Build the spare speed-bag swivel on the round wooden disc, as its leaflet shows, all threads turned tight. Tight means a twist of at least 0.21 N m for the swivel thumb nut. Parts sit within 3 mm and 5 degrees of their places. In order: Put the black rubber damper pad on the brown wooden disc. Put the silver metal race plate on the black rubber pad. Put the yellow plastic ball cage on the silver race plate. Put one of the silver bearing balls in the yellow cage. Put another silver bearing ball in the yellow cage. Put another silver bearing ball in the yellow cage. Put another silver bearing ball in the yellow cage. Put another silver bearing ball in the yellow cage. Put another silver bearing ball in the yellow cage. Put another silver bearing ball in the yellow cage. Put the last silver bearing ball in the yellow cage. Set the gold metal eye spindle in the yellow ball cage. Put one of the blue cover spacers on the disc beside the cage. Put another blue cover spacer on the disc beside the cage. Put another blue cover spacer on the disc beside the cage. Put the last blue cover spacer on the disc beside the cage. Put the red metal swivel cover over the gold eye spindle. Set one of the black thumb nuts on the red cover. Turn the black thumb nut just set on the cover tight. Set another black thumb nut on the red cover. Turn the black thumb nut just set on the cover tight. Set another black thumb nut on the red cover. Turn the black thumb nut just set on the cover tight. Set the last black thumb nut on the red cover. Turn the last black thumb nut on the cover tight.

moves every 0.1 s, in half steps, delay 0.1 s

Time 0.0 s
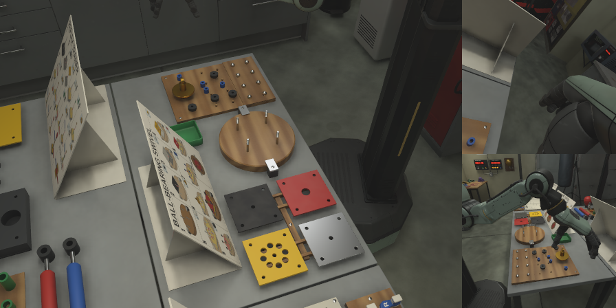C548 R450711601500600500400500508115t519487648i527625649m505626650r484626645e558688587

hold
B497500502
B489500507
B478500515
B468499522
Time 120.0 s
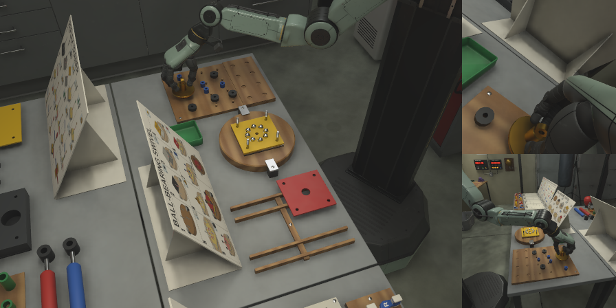C548 R453754560500600500404500471026t520534649i531579650m508580649r486548580e564698552

Rt500504500i500495500m500496500
Rt499500500i500494500m500496500
Ri500494500m500496501
Rt500499500i500494500m500496501
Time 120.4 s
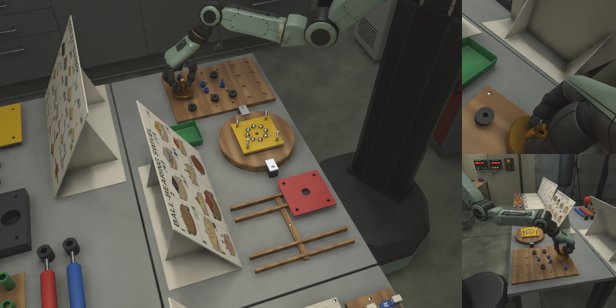C548 R453754560500600500404500471019t520536649i531573650m508575649r486548580e564698552

Ri500500499m500495500
Rm500494499
Rt500502499i499497499m500499499
Rt501511498i499492499m500496498r500500498
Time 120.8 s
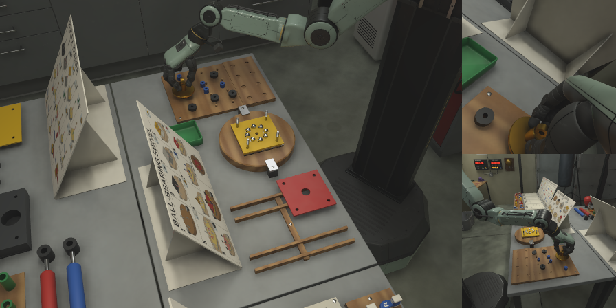C548 R453754560500600500404500471017t520535649i531572650m508571650r486548580e564698552

Rt501518495i498489497m500493496r500500496
R503492499t501519494i498489496m499491496
R500476500t501519494i498489496r500500496
R501450498t502520494i498489496m499490496r500500497
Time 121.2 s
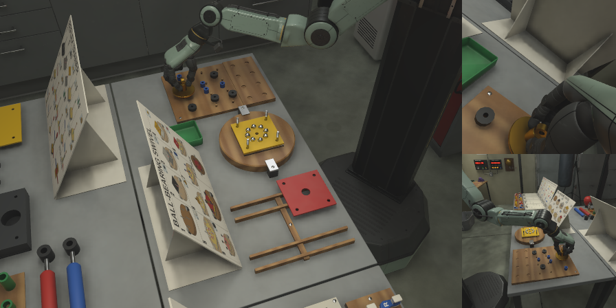C548 R454753559500600500404500471013t519538648i531569650m508570650r486548576e564698552

R507422492t503522493i497487496m500489496r500500497
R524420477t503524492i497486495m500489495r500501497
R547436456t503525491m500488494r500501497
R565462439r500501497
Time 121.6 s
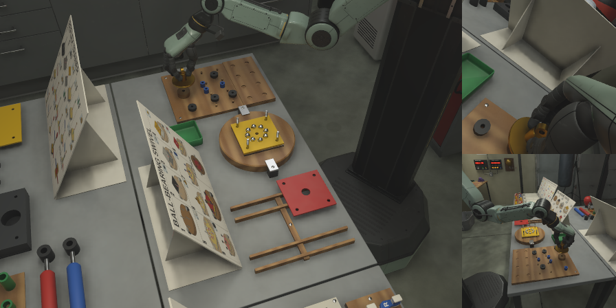C548 R457738556499600500404499471012t519538648i532568650m508570650r486549572e568701549

R572482431r500501497
R574496430
R575500428
R574500430t504525492r500502498
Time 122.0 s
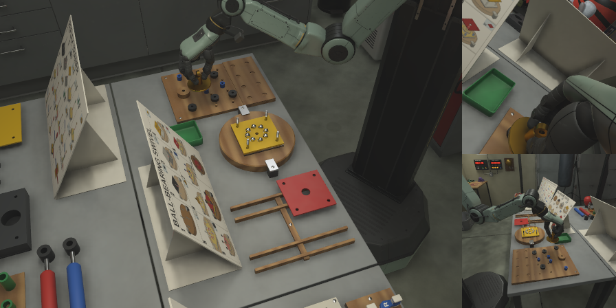C548 R473735541499600500404499471012t519538648i532568650m509570650r486550569e582710542

R574498430
R575498428
R575498428
R575500428
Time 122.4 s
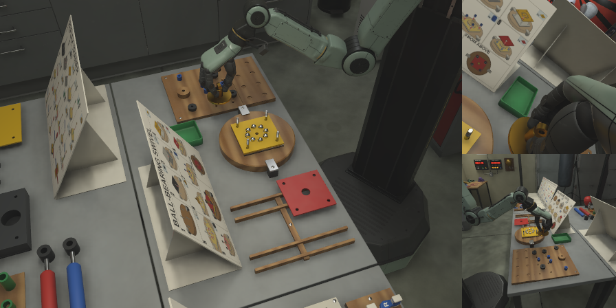C548 R489735525499600500404499471012t519538649i532568650m509570650r486552567e596716536

R574500430
R574498430
R572498431
R560512444
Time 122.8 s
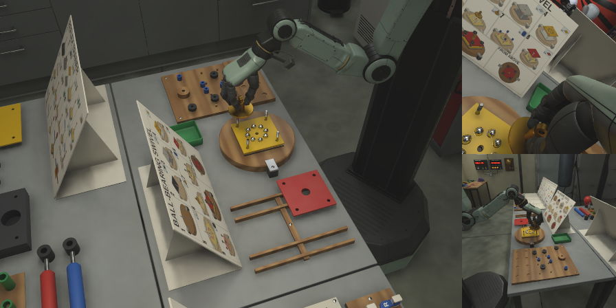C548 R506735509499600500404499471012t519538649i532568650m509570650r486552567e610719534

R541530462
R521540480t504525491i496486494
R507540492
R501528498
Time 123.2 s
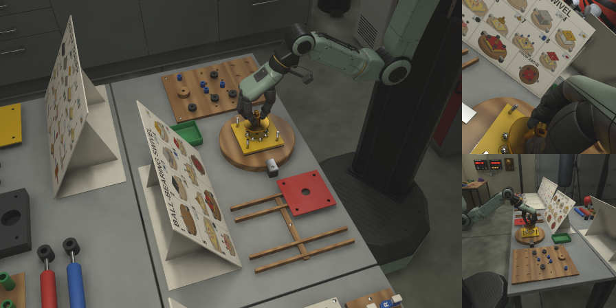C548 R513742502500600500404500471012t519538649i532568650m509570650r486552567e618720534

R500510500
hold
hold
R502500501
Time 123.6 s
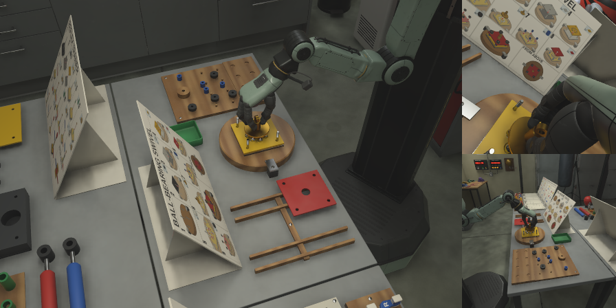C548 R513745502500600500404500471012t519538649i532569650m509570650r486552567e618720534

R502504501
R502506501
R500506500
R500506500
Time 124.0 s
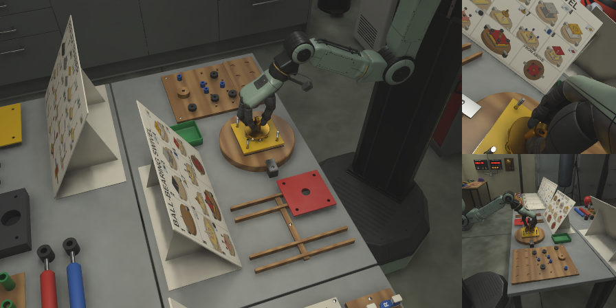C548 R513747502500600500404500471012t519538649i532569650m509570650r486552567e619720535

R500506500t505525491i496485494m499489495
R500504500
hold
hold
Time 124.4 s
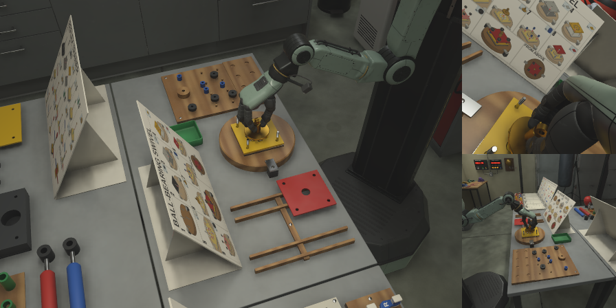C548 R513748502500600500404500471012t520538649i531569650m508570650r486552567e619720535

hold
R502502501t502513497i498492498m500494498
Rt500501500i500500501m500500501
R500502500t500499500i500501500m500501500
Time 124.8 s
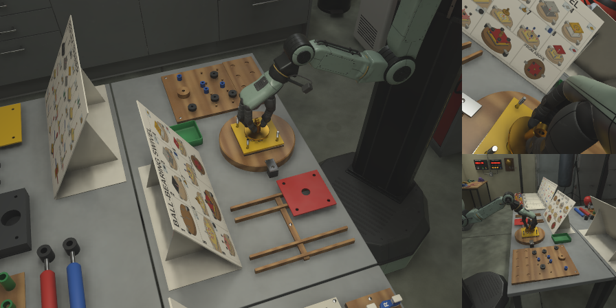C548 R514748502500600500404500471014t520537649i531569651m508570650r486552567e620720535

hold
Rt500500499i500501499m500501499
Rt500500499m500501500
Rt500496500i500505500m500506500r500500501
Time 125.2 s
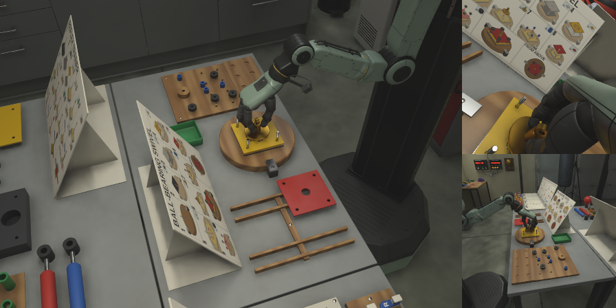C548 R513748502500600500404500471017t520535649i532571650m508572650r486552567e619720535

Rt500493500i500511499m500510500r500498505
Rt500495500i499510499r500499506
Rt500499500i499505500m500504500r500499506
Rt500502500i499500500r500499506
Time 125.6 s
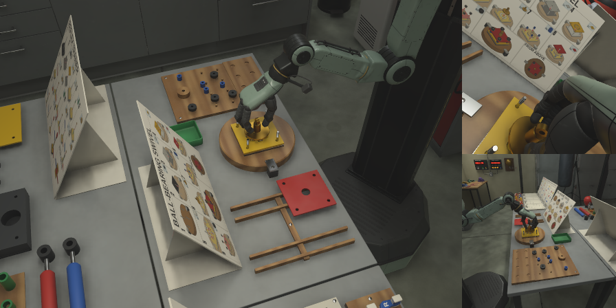C548 R513748502500600500404500471032t519530648i531581650m508581650r486551573e619720535

Rt500503500m500499500r500499505
R500490500i500499500m500499500r500498505
R500470500
R495454513500498500500
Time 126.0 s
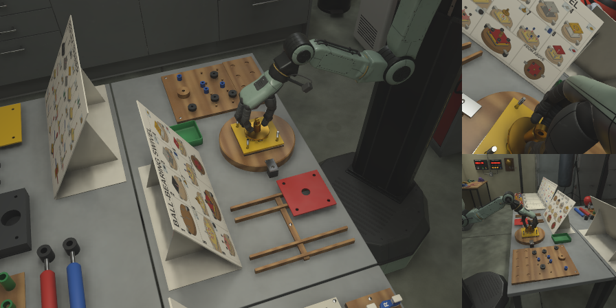C548 R514745502500600500404500471028t520533649i530580650m508580650r486549579e618720535

R486446535500492500500
R474458561501486498500
R466484581501482498500
R462502591500480500500
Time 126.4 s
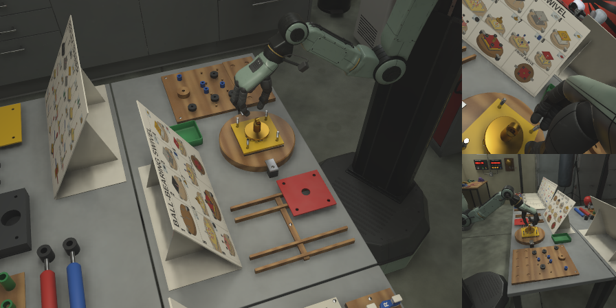C548 R509737514500600500408500462028t520533648i531580650m508580650r486548579e611719535

R461506594500478500500
R463508595500478500500
R463508595500480500500
R462506592503480499500
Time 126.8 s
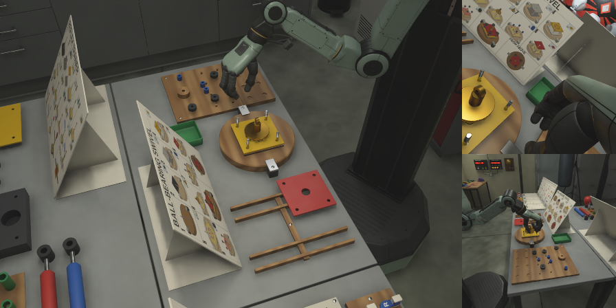C548 R500739536500600499416500446028t520533648i531580650m508580650r486548579e600717542

R462506592502480501500
R462510592500480500500
R462514591500480500500
R467528586502482501500
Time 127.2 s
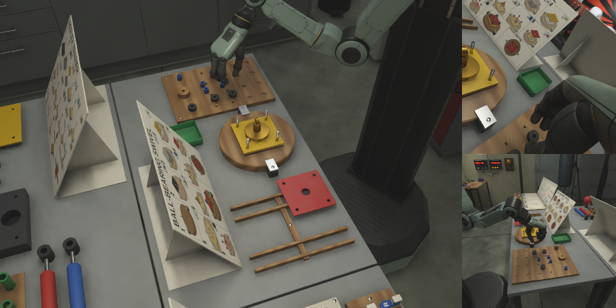C548 R492741556500600499425500433028t520533648i531580650m508580650r486548579e587711552

R471550575502484501500
R480558552502488501500
R491552524
R498536506
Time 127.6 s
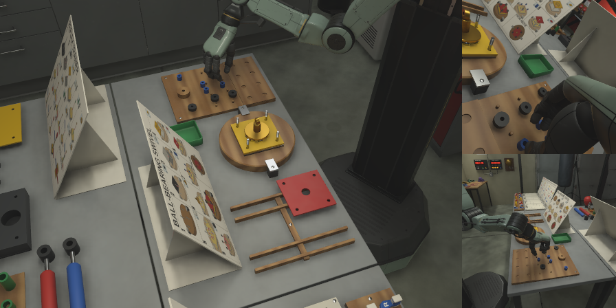C548 R487753569501600499432500427028t520533648i531580650m508580650r486548579e581707558

R500514500502500501500
R501502498
hold
hold
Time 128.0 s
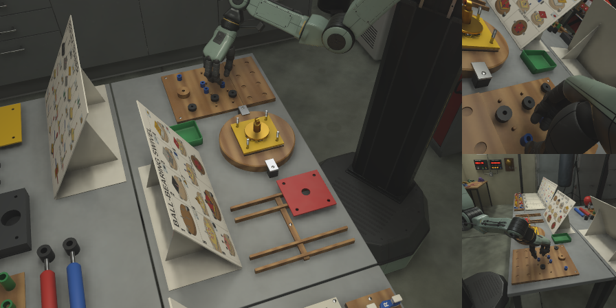C548 R487755569500600500432500427028t520533648i531580650m508580650r486548579e581707558

R500512500
R502526501
R503532499
R503530499
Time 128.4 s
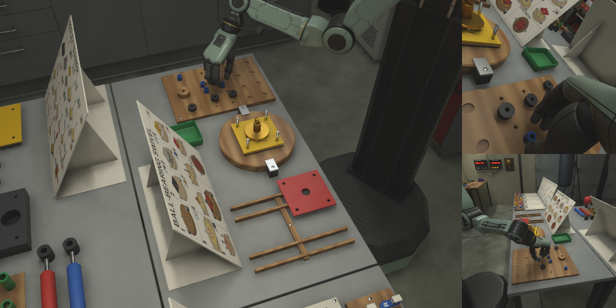C548 R487759569500600500432500427028t520533648i531580650m508580650r486548579e581707558

R502518501
R502506501
hold
hold
Rt500501500i500499500m500498500
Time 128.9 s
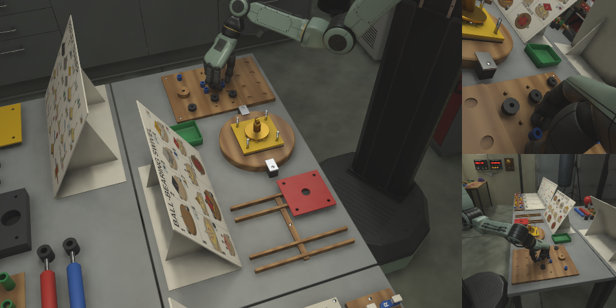C548 R487762569500600500432500427028t520533648i531580650m508580650r486548579e582708558

Rt500504500i500495500m500495500
hold
Rt500504500i500495500m500495500
Rt500504500i500495500m500495500
Ri500495500m500495500
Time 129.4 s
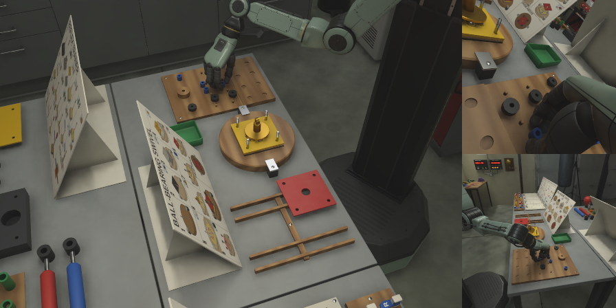C548 R487762569500600500432500427017t520538649i531574650m508573650r486548579e582708558

Rt500504500i500495500m500495500
Rt500504500i500495500m500495500
Rt500504500i500495500m500495500
Rt499500500i500499500m500499500
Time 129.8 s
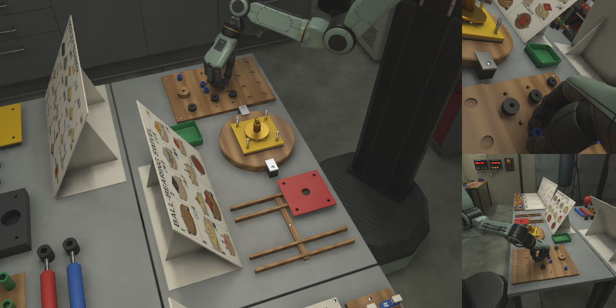C548 R487762569500600500432500427009t520540649i531568650m508569651r486548579e582708558

Rt500504499i500499499m500498499
Rt500509497i499497498m500497497r500500497
R500498500t501511496i499496498m500495497r500500496
R500484500t501510497
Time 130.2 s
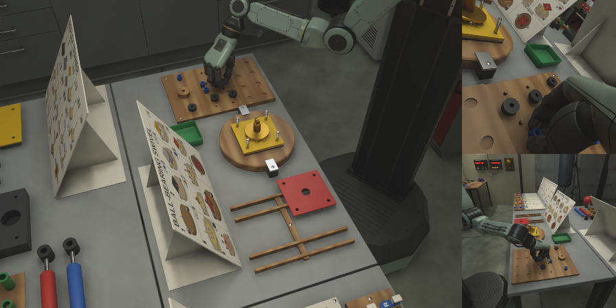C548 R487762569500600500432500427008t520541648i531568650m508568650r486548577e582708558

R500464500i499495499m499494498r500500497
R501438496r500500497
R504418491r500500497
R515416474m500495498r500501497
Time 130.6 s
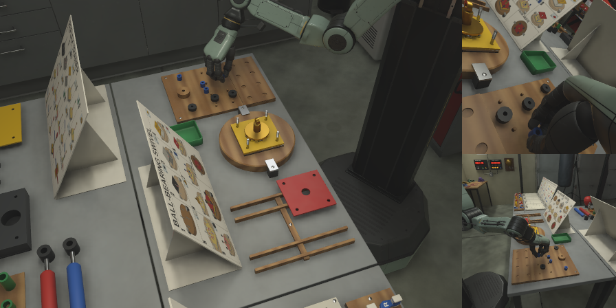C548 R488749568500600500432500427007t520541648i531568650m508568650r487548573e581707558

R528424451t500510497r500501497
R538446429
R545470417r500501497
R550488410
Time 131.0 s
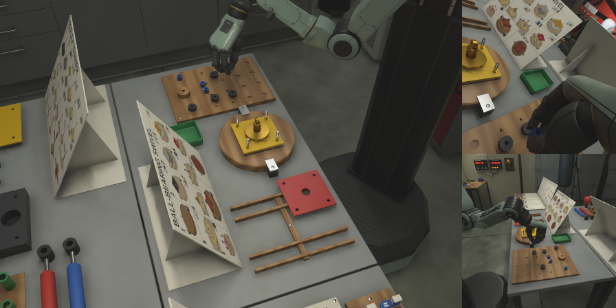C548 R495736554500600501432500427007t520541648i531568650m508568650r486550570e587711551

R553496409
R552500411498500499500r500502498
R550502410
R550502410
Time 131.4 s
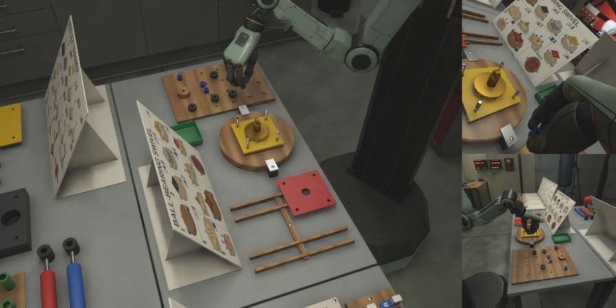C548 R507736533500600501432500427007t520541648i531568650m508568650r486552567e599717542

R550500410
R550500410
R552500411
R552500411
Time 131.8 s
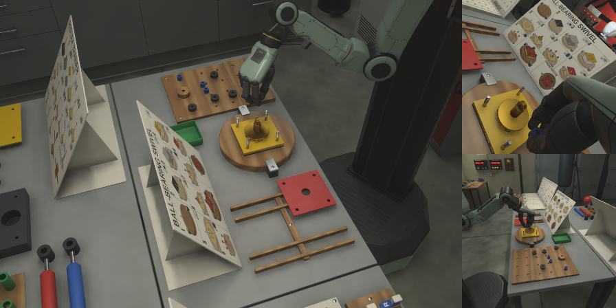C548 R518736513500600501432500427007t520541648i531568650m508568650r486552567e611719537

R549502414
R542512424
R535522438
R521530463
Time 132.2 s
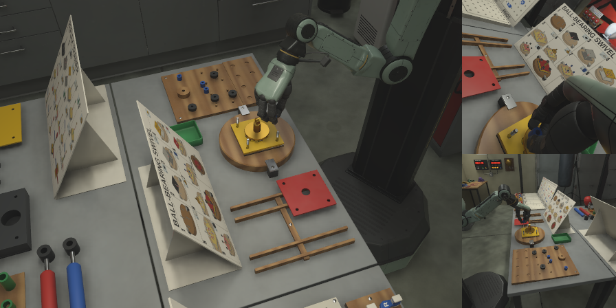C548 R528738496500600501432500427007t520541648i531568650m508568650r486552567e620720535

R508532486
R503522497
hold
R499500502
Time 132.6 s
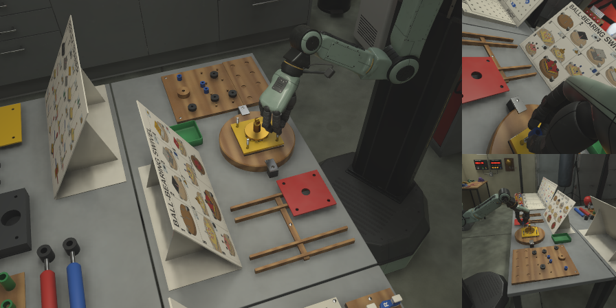C548 R529743494500600500432500427007t520541648i531568650m508568650r486552567e623720536

hold
hold
R500504500
R500510500
R500512500
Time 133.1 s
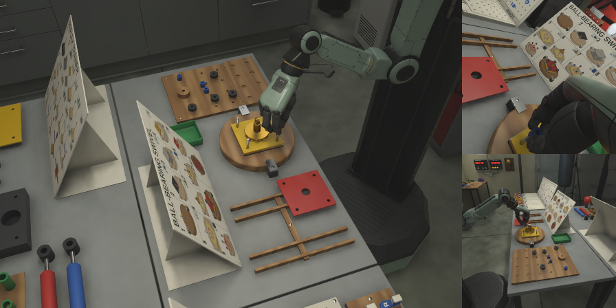C548 R529744494500600500432500427007t520541648i531568650m508568650r486552567e623720536

R500510500
R500510500
R500510500
R500510500
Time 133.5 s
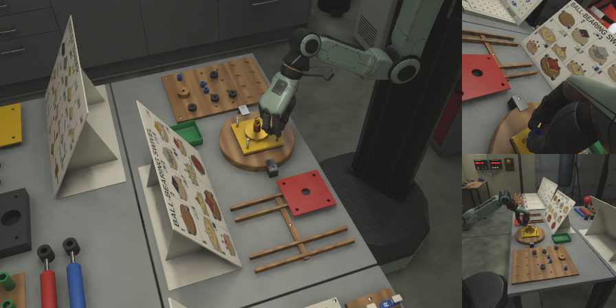C548 R529746494500600500432500427007t520541648i531568650m508568650r486552567e624720536

R500510500
R500510500
R500510500
R500510500
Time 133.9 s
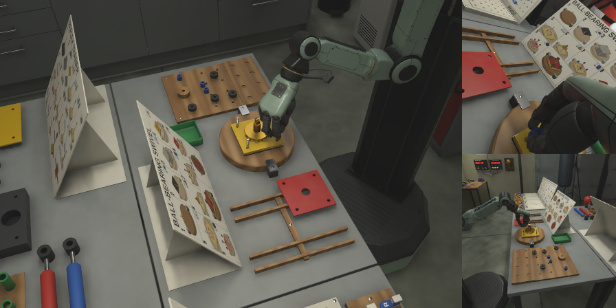C548 R529748494500600500432500427007t520541648i531568650m508568650r486552567e625720536

R500510500
R500510500
R500512500
R500512500
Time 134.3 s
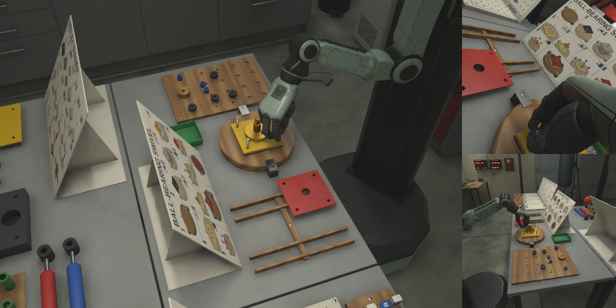C548 R529751494500600500432500427007t520541648i531568650m508568650r486552567e626720536

R500510500
R500510500
R500510500
Rt499506499i499496499m500497499
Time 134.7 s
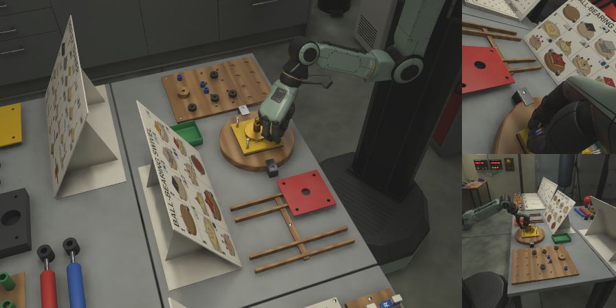C548 R529753494500600500432500427007t520541648i531568650m508568650r486552567e626720536

Rr500500501
hold
Rt500507498
Rt500506499i500498499m500498499
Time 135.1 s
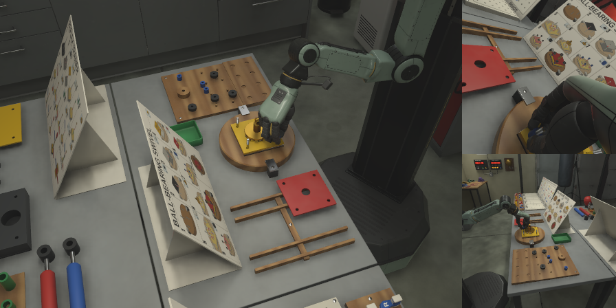C548 R529753494500600500432500427008t519541649i531567650m508568650r486552568e627720536

Rt500502500i500499500m500499500
Rt500499500i500501500m500501500
hold
Rt500499500i500501500m500501500
Rt500499500i500501500m500501500
Rt500497500i500503500m500503500
Rt500494499i499509499m500509499r500498503
Rt500492500i500510500m500510500r500498506
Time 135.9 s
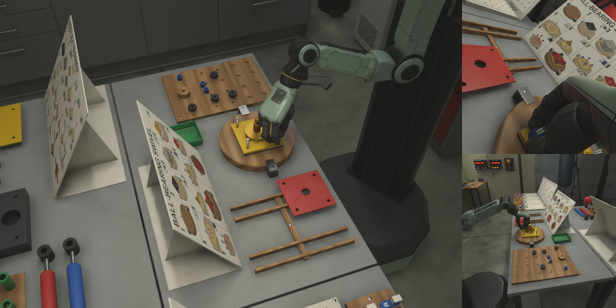C548 R529754494500600500432500427017t519537649i531572650m508573650r486552568e627720536

Rt500495500i500508500r500499506
Rt500499500m500503500r500499507
Rr500499506
R500496500r500498505
